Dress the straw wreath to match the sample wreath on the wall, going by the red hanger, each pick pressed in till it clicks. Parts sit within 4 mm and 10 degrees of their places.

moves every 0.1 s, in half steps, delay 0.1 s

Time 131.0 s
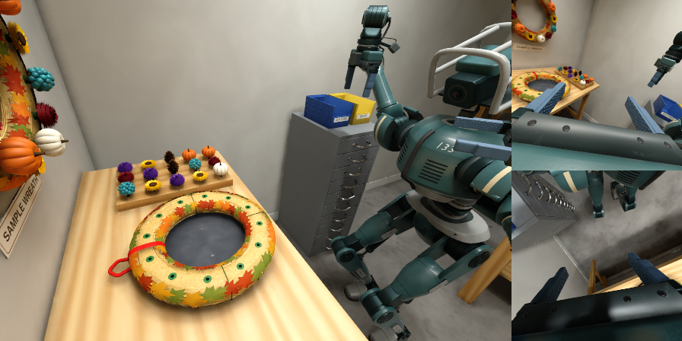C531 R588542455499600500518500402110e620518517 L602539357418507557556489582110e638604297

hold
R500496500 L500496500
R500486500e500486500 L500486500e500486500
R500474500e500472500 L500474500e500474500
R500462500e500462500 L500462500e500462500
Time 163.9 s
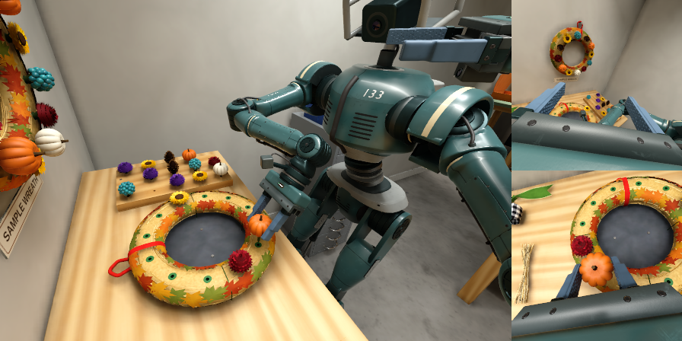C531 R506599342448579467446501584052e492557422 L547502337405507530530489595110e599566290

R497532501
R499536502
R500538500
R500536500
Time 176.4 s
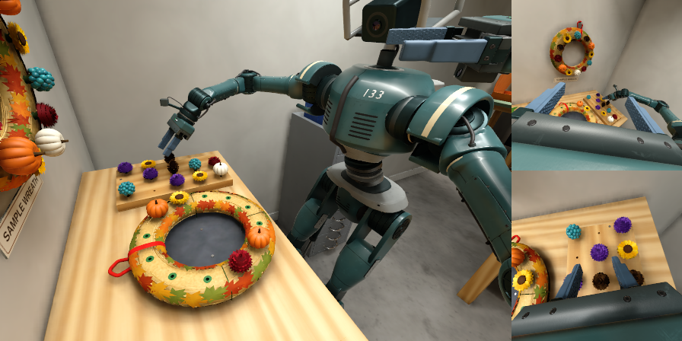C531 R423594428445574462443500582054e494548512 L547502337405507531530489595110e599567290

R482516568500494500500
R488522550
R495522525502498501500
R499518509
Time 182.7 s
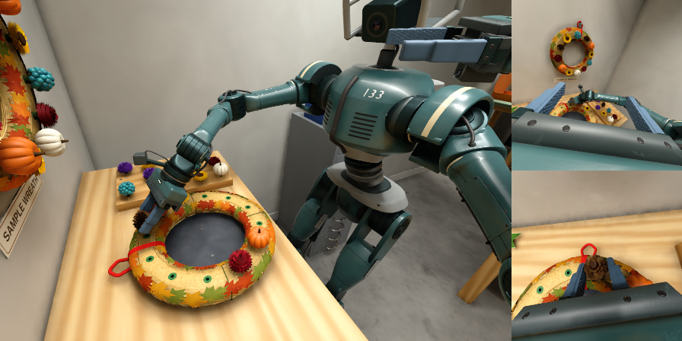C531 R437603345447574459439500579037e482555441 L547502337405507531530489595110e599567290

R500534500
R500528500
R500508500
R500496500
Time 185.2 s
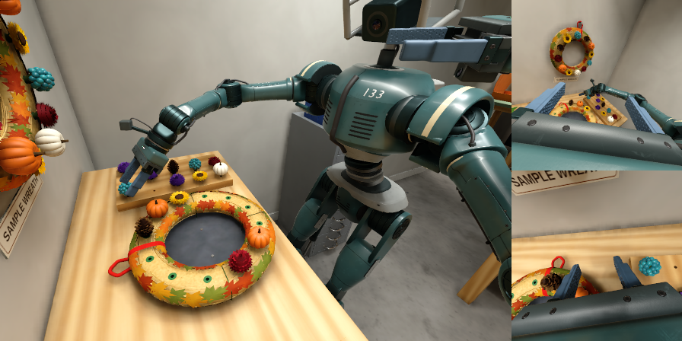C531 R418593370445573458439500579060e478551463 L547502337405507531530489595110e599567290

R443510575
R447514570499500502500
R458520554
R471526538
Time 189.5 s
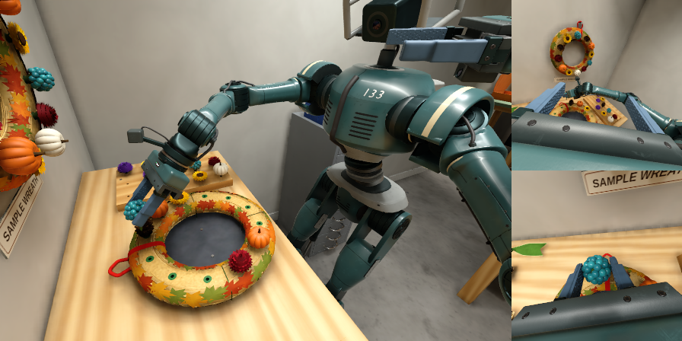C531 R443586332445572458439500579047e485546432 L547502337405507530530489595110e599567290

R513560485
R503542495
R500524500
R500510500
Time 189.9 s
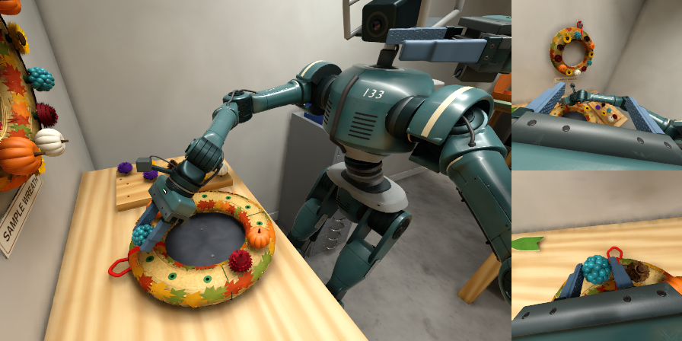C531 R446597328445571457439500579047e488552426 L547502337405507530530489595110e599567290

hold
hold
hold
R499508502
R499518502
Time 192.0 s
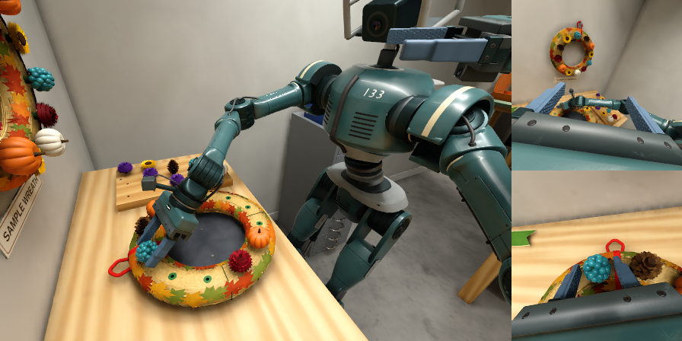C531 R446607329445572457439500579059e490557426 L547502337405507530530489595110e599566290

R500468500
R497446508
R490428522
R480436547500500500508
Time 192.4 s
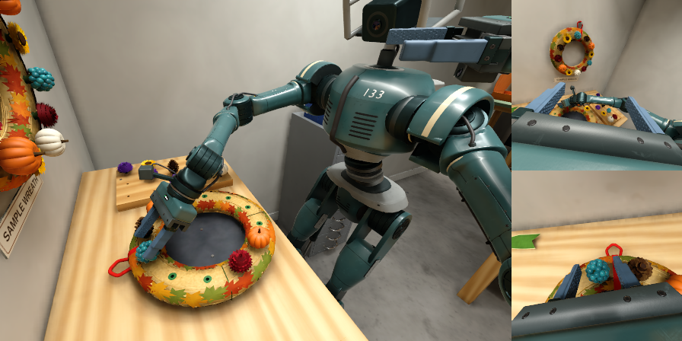C531 R446599330445572457439500579059e488555427 L547502337405507531530489595110e599567290

R468464578
R458490600
R456502603e468492602
R456506603e477492601
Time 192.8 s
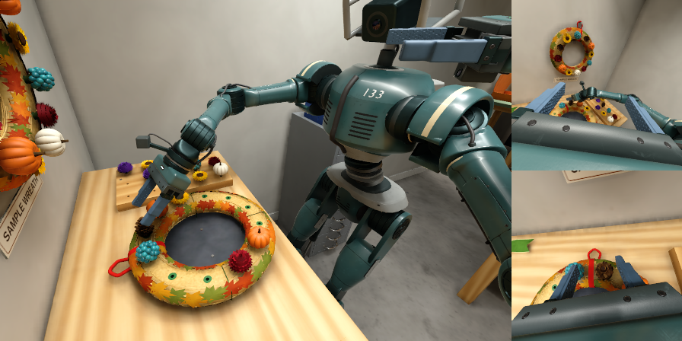C531 R439592347445571457439500579067e481551442 L547502337405507531530489595110e599567290

R456504603e485496596
R456504603
R456506603
R455506605
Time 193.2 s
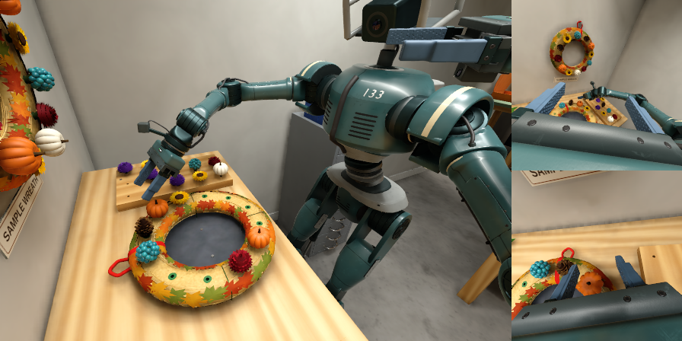C531 R429593369445571457439500579067e478550463 L547502337405507531530489595110e599567290

R458506603
R457504601
R456506603
R457506601e519490571
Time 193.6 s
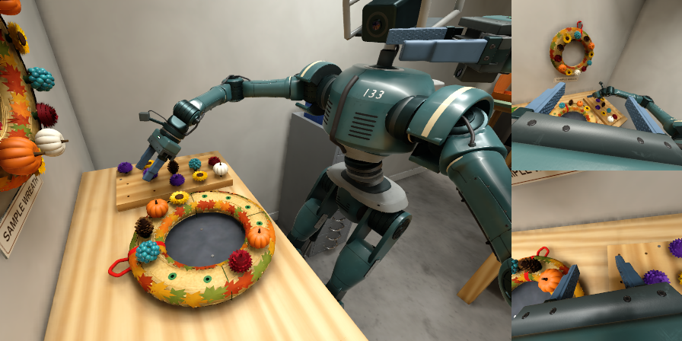C531 R420594391445571457439500579067e480550482 L547502337405507531530489595110e599567290

R457504604
R456504603
R457506601
R457510601
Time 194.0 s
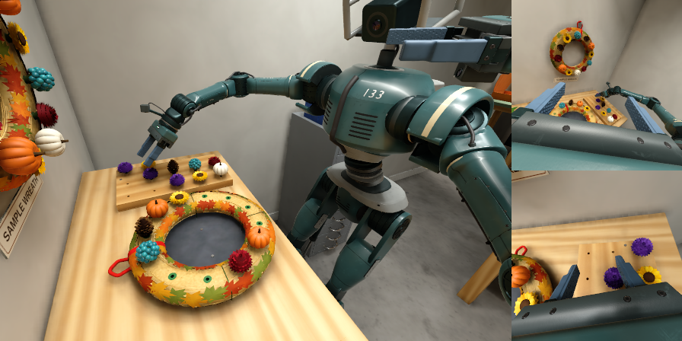C531 R411595413444571457439500579067e485549496 L547502337405507531530489595110e599567290

R460510596
R465516583
R471520563
R483524539
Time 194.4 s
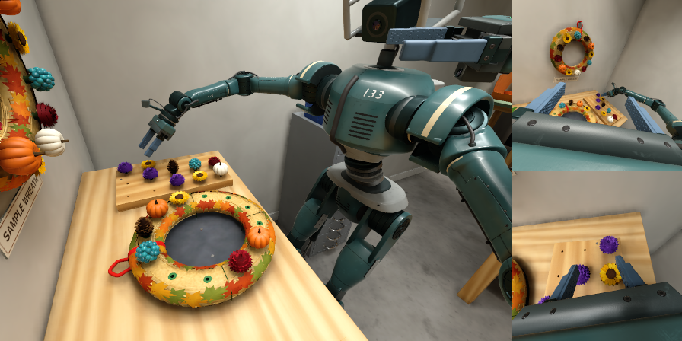C531 R404598432444571458439500580067e490549505 L547502337405507531530489595110e599567290

R493522517
R499514504
R500506500
hold
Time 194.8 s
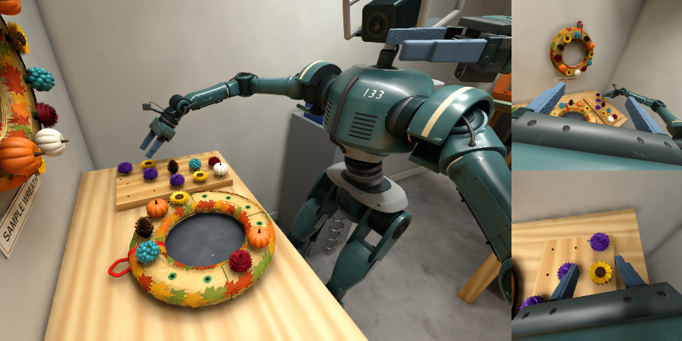C531 R402602435444571458439500580067e491550506 L547502337405507531530489595110e599567290

hold
hold
R500524500
R498548499e495508489
R500562500
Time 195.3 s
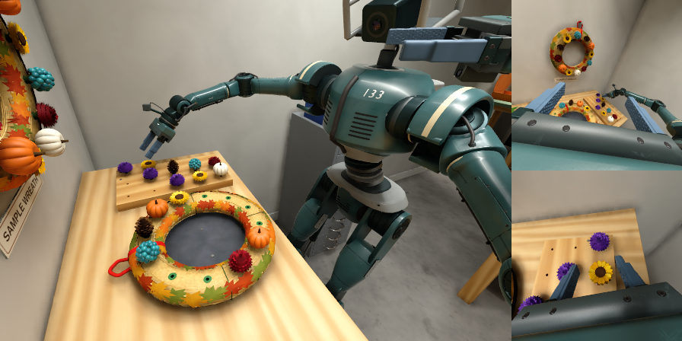C531 R402603435444571458440500580067e490551506 L547502337405507530530489595110e599567290

R499554497
R500540500
R500518500500500500460
R500508500500500500460
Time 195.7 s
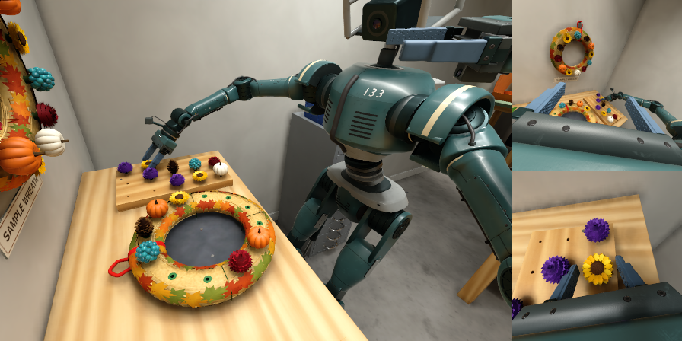C531 R402615435444571458439500580067e490554504 L547502337405507531530489595110e599567290

R500504500500500500460
R500502500500500500460
R500502500500500500490
R500502500500500500490
R500502500500500500490
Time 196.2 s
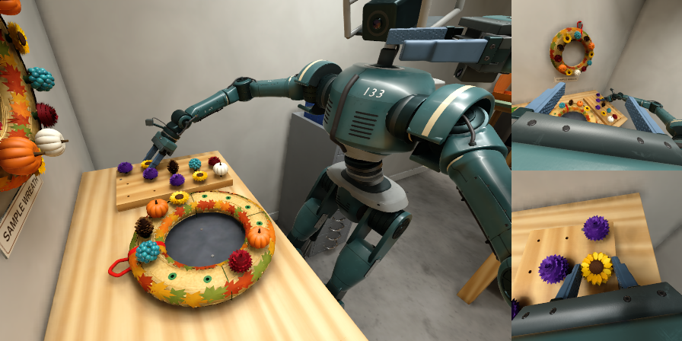C531 R402615435444571458439500580054e490554503 L547502337405507531530489595110e599567290

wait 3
R500484500
R500464500
R499434497
R505420489
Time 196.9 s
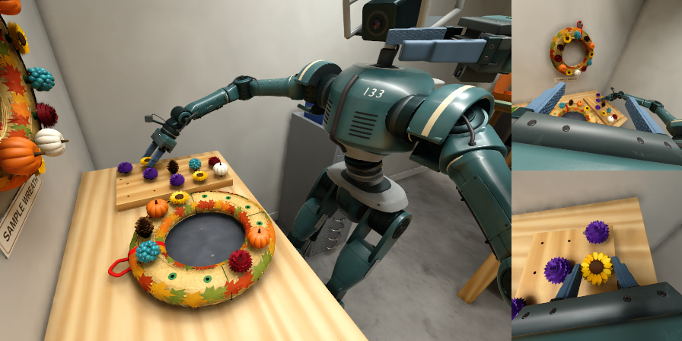C531 R402611435444571458439500580054e490553504 L547502337405507531530489595110e599567290

R517416468
R530426443
R542442422
R546462412
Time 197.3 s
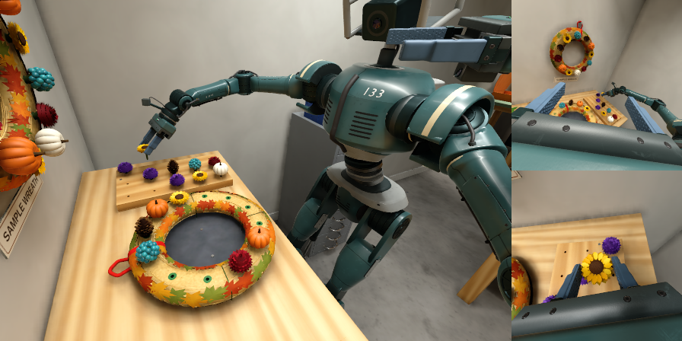C531 R406594427444571458440500580054e490548505 L547502337405507530530489595110e599567290

R548474409e477488460
R550478403
R550484403
R550488403
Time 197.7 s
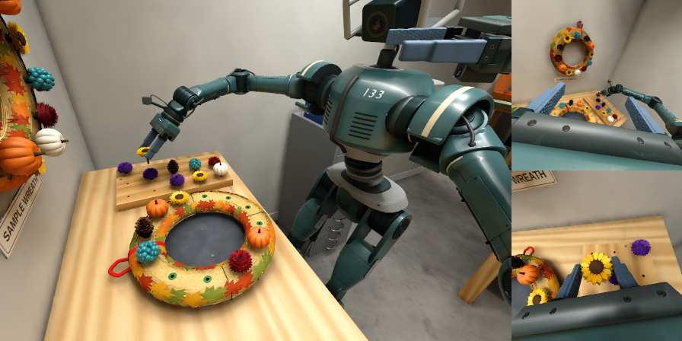C531 R417588407444571457439500580054e485546498 L547502337405507530530489595110e599567290

R551490404
R551488404
R551488401e482496424
R550488403e484488421
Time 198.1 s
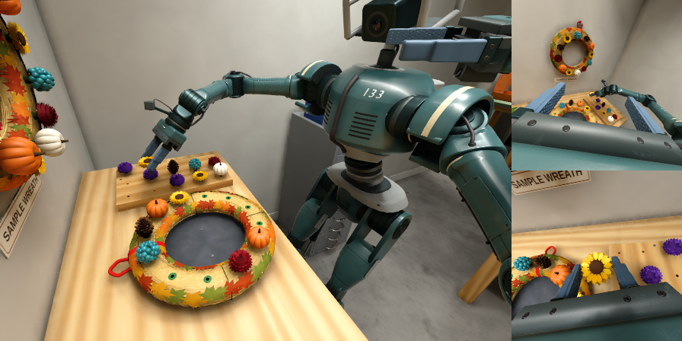C531 R427586386444571457439500579054e480547484 L547502337405507530530489595110e599567290

R551490404e489492417
R551490404
R550488403
R550492403
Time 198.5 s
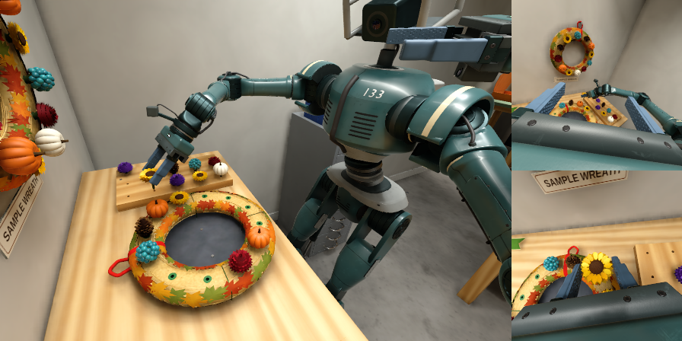C531 R438584366445572457439500579054e478545467 L547502337405507530530489595110e599566290

R551488404
R551488404
R551490404
R550496403
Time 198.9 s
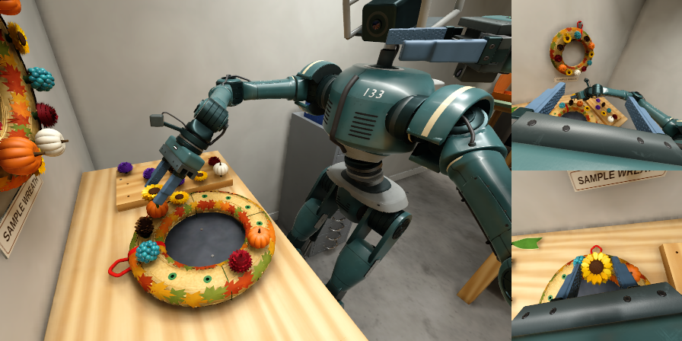C531 R448581345445572457439500579054e480545447 L547502337405507530530489595110e599567290

R550506403e539494405
R548520409
R541542424
R533562442
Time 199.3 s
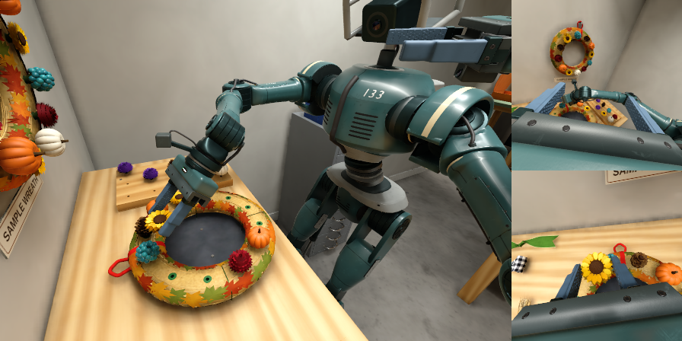C531 R458584325445572457439500579054e487544427 L547502337405507530530489595110e600567290

R518566466
R509558484
R501542496
R500524500
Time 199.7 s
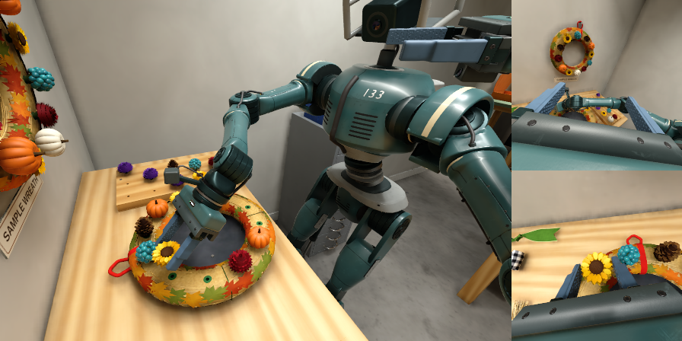C531 R462597319445571457439500579054e494551418 L547502337405507530530489595110e600566290

R500510500
hold
hold
hold
R499508502
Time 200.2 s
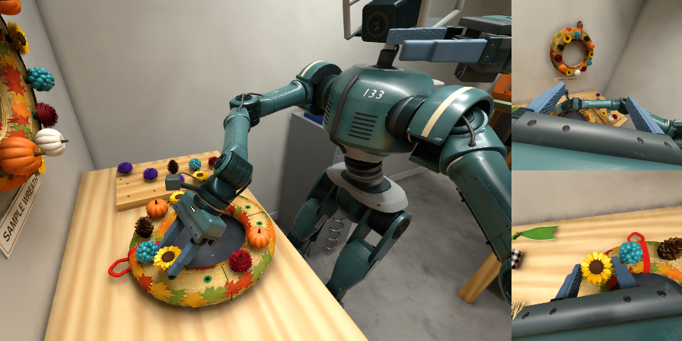C531 R462599319445571457439500579054e494552418 L547502337405507530530489595110e599567290

R499518502
R499528502
R500534500
R501536498
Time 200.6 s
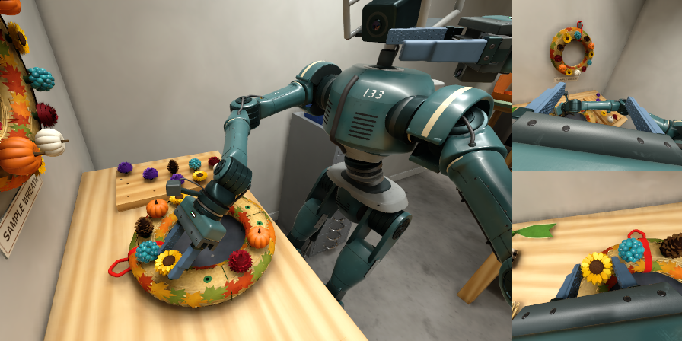C531 R462603319445572457439500579054e494554418 L547502337405507531530489595110e599567290

R500536500
R500536500
R500530500
R500510500
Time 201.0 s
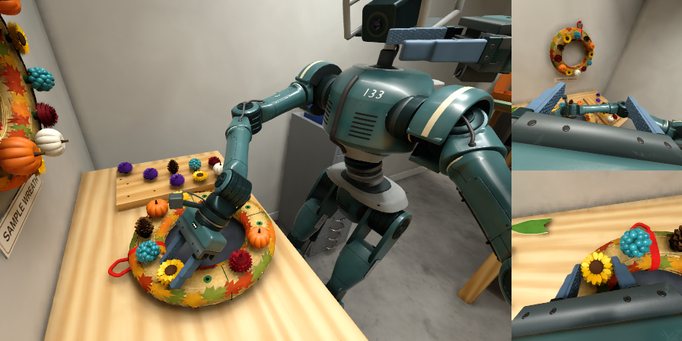C531 R462609319444571457439501579054e496558417 L547502337405507531530489595110e599567290

R500496500
R500492500
hold
hold
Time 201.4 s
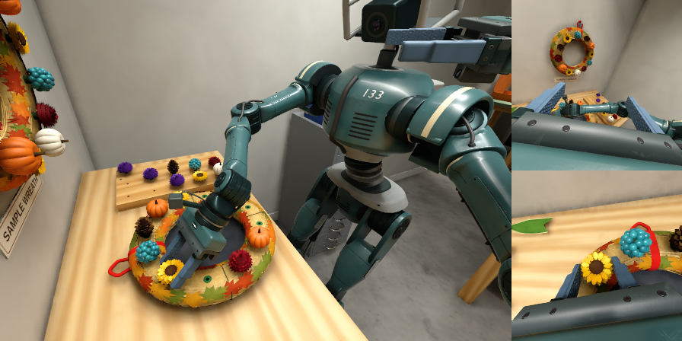C531 R462609319445572457439501579054e495558417 L546502337405507531530489595110e599567290

R500492500502500501512
hold
hold
hold
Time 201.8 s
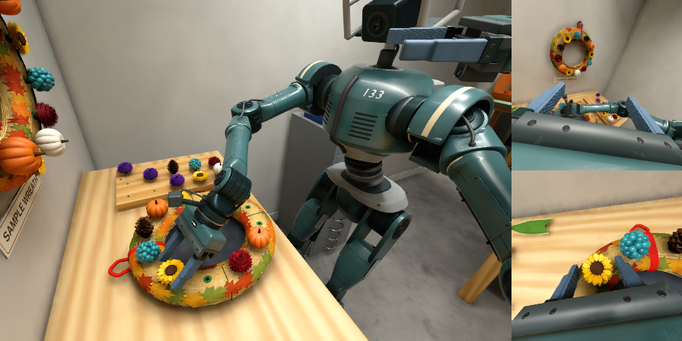C531 R462608319445571457439500579066e496557417 L547502337405507530530489595110e599566290

R500492500
R500472500
R496456517
R488450543
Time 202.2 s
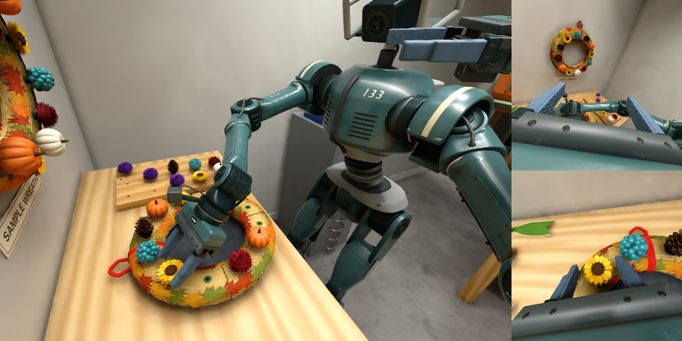C531 R462604319445571457439500579066e495556417 L547502337405507531530489595110e599567290

R476458571501498498488
R470470589
R468482599
R467490601500498500500
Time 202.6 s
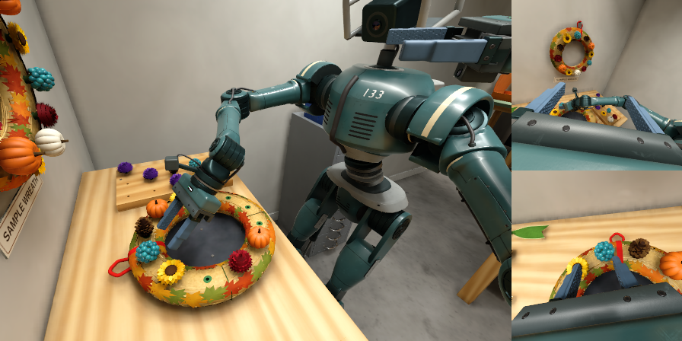C531 R457596334445572457438500579054e486551431 L547502337405507531530489595110e599567290

R466496603501498498500e466486605
R466500603501498498500
R466500603501498498500
R467500604501496498500
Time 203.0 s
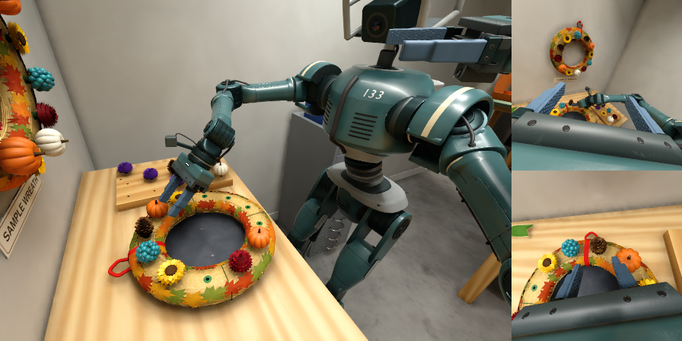C531 R450595356446572456437500578054e479549453 L547502337405507531530489595110e599567290

R467500601
R467500601
R467500601501498498500e512488596
R467500601e517484595
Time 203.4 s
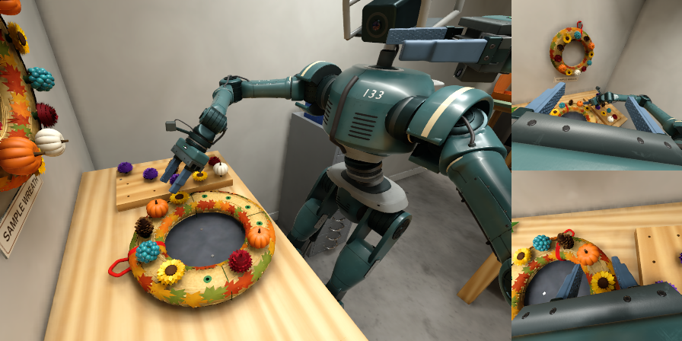C531 R443595378448573456436500576054e479549475 L547502337405507531530489595110e599567290

R467498601503498499500
R467500604503498499500
R468500599501496498500
R467502601
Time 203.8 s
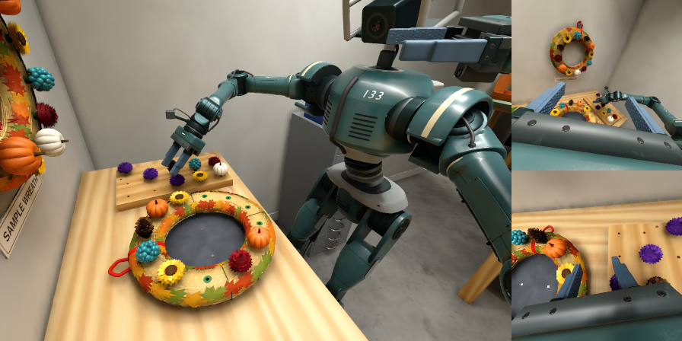C531 R437595399449573455434500575054e484547494 L547502337405507531530489595110e600566289

R466502598500498500500e541488574
R470506593500498500500
R474510579
R480520564501498498500
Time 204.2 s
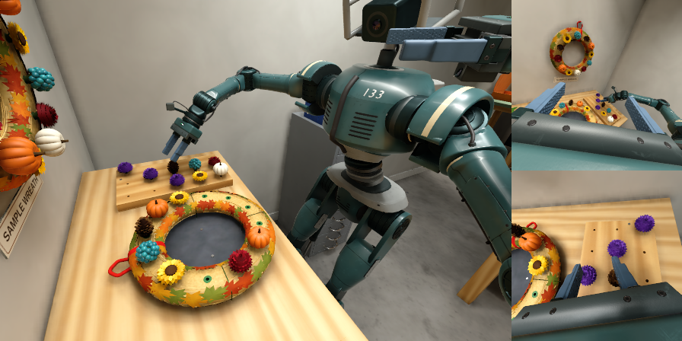C531 R430595420450574455433500574054e492545510 L547502337405507531530489595110e599567290

R486520539
R493520517
R499514504
R500506500
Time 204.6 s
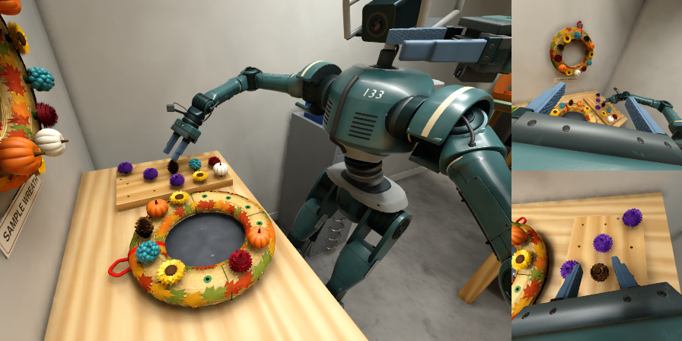C531 R428600427450574454432500573054e496546514 L547502337405507531530489595110e599567290

hold
hold
R500524500
R500550500
R500562500
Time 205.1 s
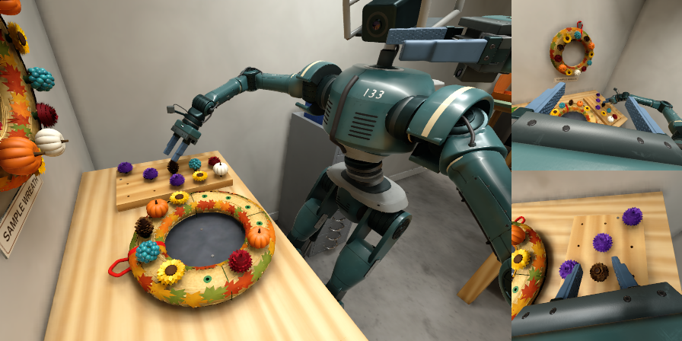C531 R428601427450574454432500574054e496546514 L547502337405507531530489595110e599567290

R500554500
R500538500
R500520500500500500460
R500508500500500500460
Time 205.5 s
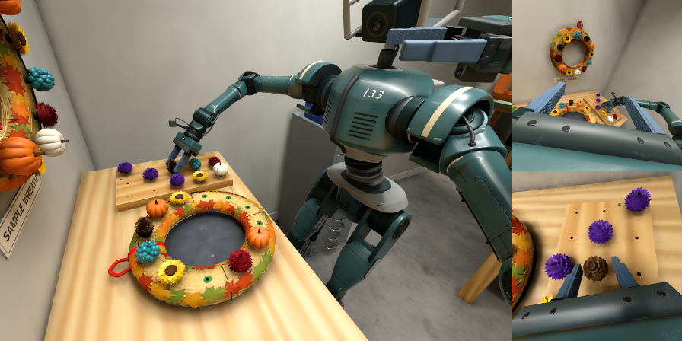C531 R428613427451574454432500574054e495550512 L547502337405507531530489595110e599567290

R500504500500500500460
R500502500500500500460
R500502500500502500490
R500502500500502500490
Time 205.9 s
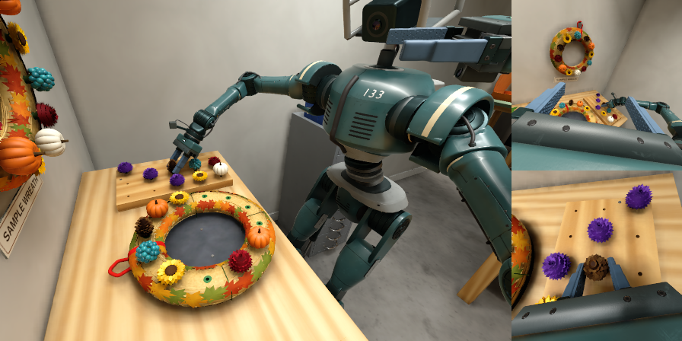C531 R428614427450574454432500573038e495550512 L547502337405507530530489595110e599567290

R500502500500500500490
R500502500500498500490
R500502500500500500490
hold
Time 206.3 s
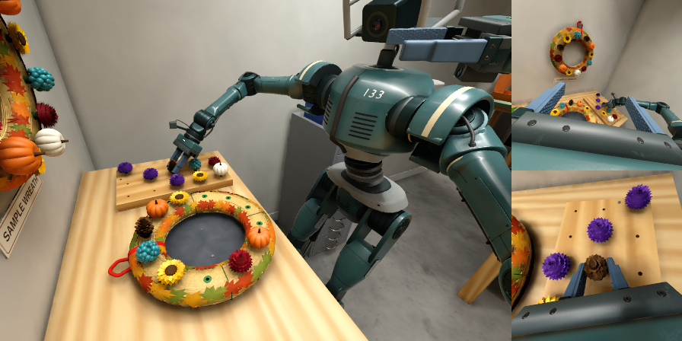C531 R428614427450574454432500574037e495550512 L547502337405507531530489595110e599567290

hold
R500484500
R501462498
R501432496e503476507
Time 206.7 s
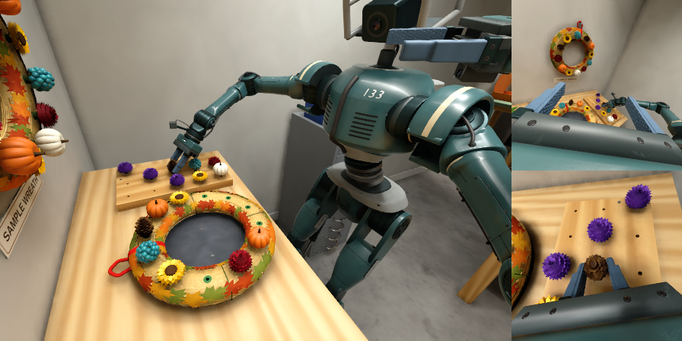C531 R428613427450574455433500574037e495550513 L547502337405507531530489595110e599567290

R506418487e501470506
R517418461
R531432434
R541452412
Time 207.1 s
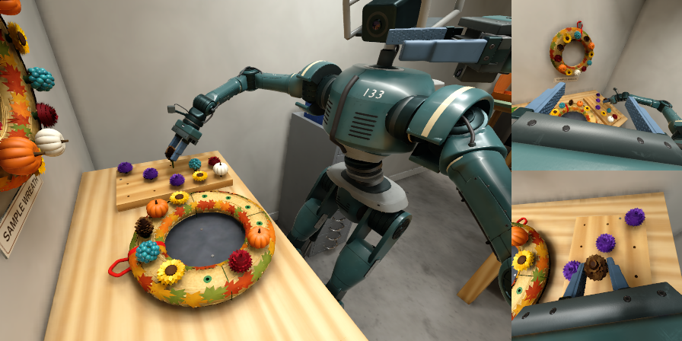C531 R430597423450574455433500574037e495545513 L547502337405507531530489595110e599567290

R547470404
R550484399
R548492399e461500422
R549496398e463496413
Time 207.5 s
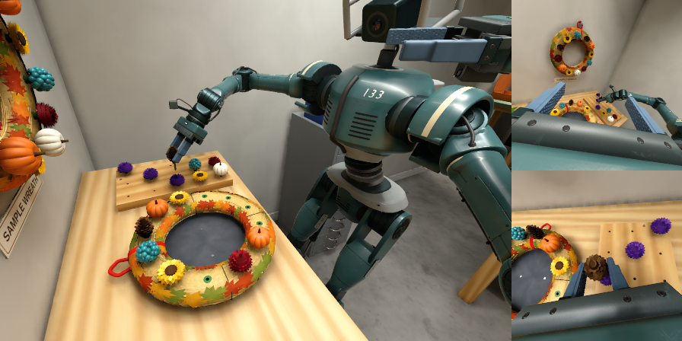C531 R439590404450574455433500574037e487545501 L547502337405507530530489595110e600567290

R550498396
R550500399
R550498399
R550498399e485500398
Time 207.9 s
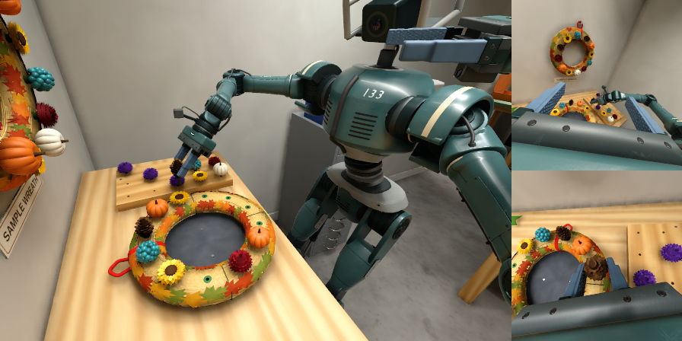C531 R449589382450574455433500574037e480545483 L547502337405507530530489595110e600567290

R552498397e493498391
R550498396e501502393
R549500398e509504392
R550498399e515498396
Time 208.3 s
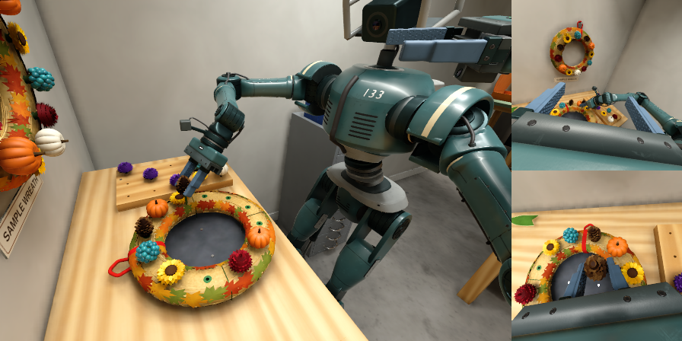C531 R460589360450574455433500574037e478545460 L547502337405507530530489595110e600566290

R549498400
R549500400
R549504400
R547510404
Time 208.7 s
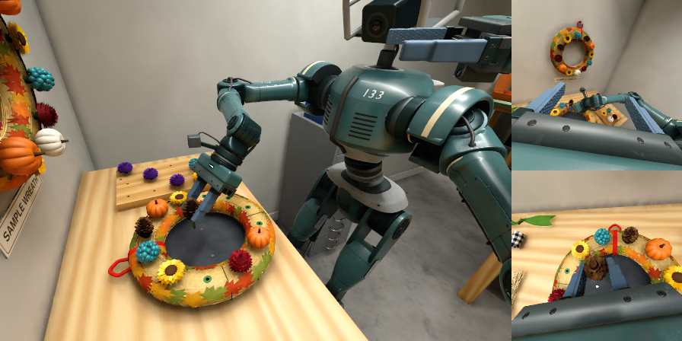C531 R470589338450574455433500574037e482546438 L547502337405507530530489595110e600566290

R542516415
R533526435
R521534456
R509530480
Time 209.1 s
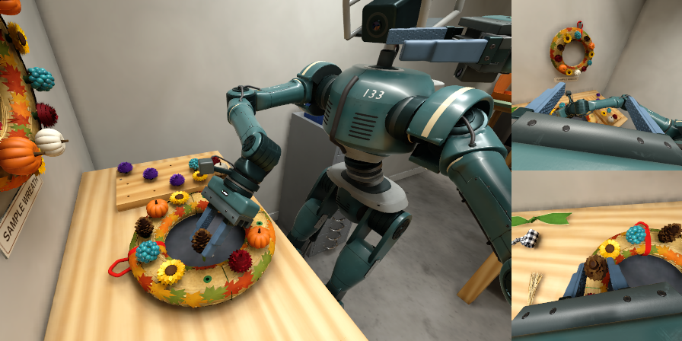C531 R479592320450574455433500574037e492548420 L547502337405507530530489595110e600566290

R502522494
hold
hold
hold
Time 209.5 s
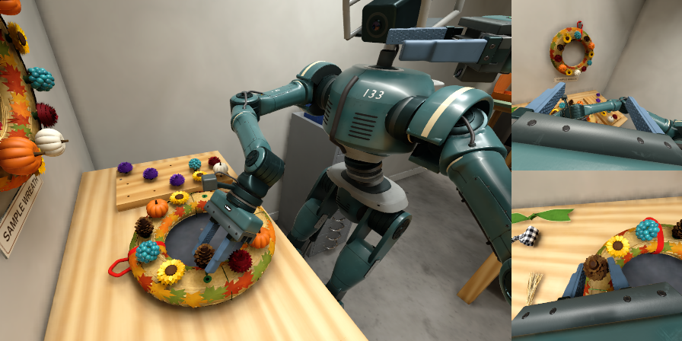C531 R480597318450574454433500574039e494551417 L547502337405507530530489595110e600566290

R502510501
R502518501
R500528500
R500532500
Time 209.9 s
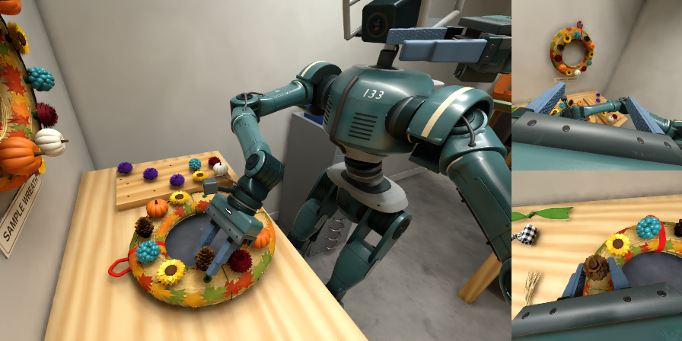C531 R480600318450574454433500574040e494552417 L547502337405507531530489595110e600566290

R500536500
R500536500
R500536500
R500530500
